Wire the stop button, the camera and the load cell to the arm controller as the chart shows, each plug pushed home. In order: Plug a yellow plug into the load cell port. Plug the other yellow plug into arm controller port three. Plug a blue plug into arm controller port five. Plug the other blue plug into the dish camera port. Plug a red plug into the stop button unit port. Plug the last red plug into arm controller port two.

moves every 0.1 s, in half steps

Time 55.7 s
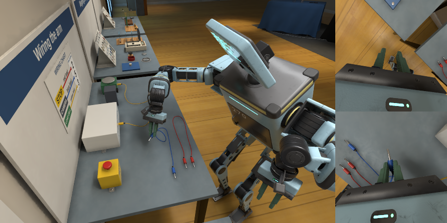C537 R477678436484592463409500540014e496638530 L579658335486598486432500573031e658615314

R454504610502542499500
R453506608502542499500
R452506606503542501500
R452508606503542501500
R449510605502542499500e539484557
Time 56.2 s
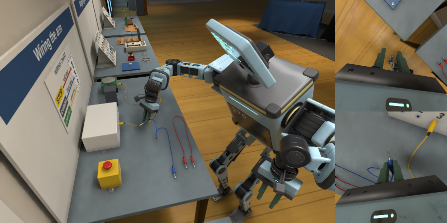C537 R464680464472592473431500572014e506636550 L579658335486598486432500573031e658615314

R446512604502540499500e535480548
R443516602502540499500
R439518599502542499500
R433522591500542500500
R431528581501538502500
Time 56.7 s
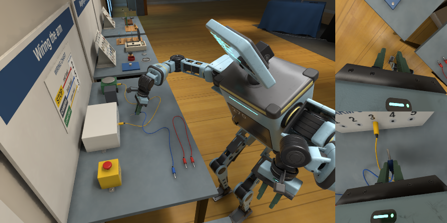C537 R447685490465593486463500593014e514633560 L579658335486598486432500573031e658615314

R432534558503530501500
R439532534502522499500
R458524514500512500500
R475514503
R490506498
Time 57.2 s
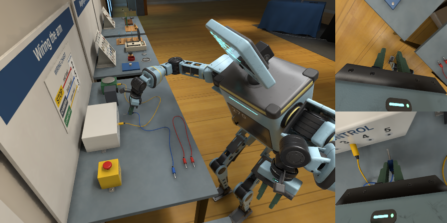C537 R435691497464593491476500597014e511635557 L579658335486598486432500573031e658615314

hold
hold
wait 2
R493500504
R487500506499502503500
R481500507
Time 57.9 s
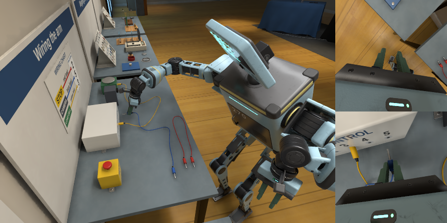C537 R433691497462592491476500597014e511636556 L579658335486598486432500573031e658615314

R478500509499500503500
R475500503
R477500498501500502500
R479500494
R480500496
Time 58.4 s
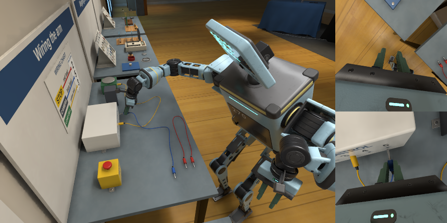C537 R427692497462592491476500597014e509637553 L579658335486598486432500573031e658615314

R480500496
R482500495
R482500495
R482500495
R479500494
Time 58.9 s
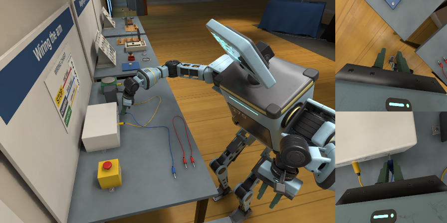C537 R423692497462592491476499597014e506638550 L579658335486598486432500573031e658615314

R479500494
R478500495
R472500494
R471500492
R475500494e489498483
